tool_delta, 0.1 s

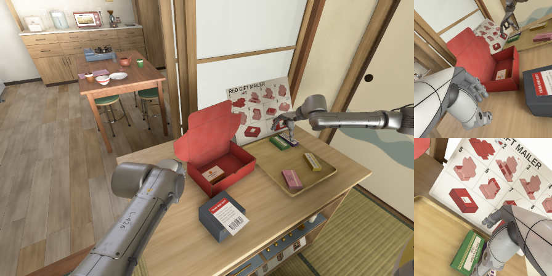R 391 589 823, 0 100 -1, -45 1 89, 104, tips 9 -9 133, 25 111 135, 7 112 135, -11 44 71. L -93 513 415, 5 98 17, -29 18 -94, 30, tips 15 -28 134, 25 -74 136, 6 -73 135, -11 -44 71. Base. Camera 667, 1 60 80, 100 -1 0

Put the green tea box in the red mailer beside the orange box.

R500501511499500500499t500500500i500501500m500500500r500500500 L500500500t500500500i500500500r500500499 B500500500
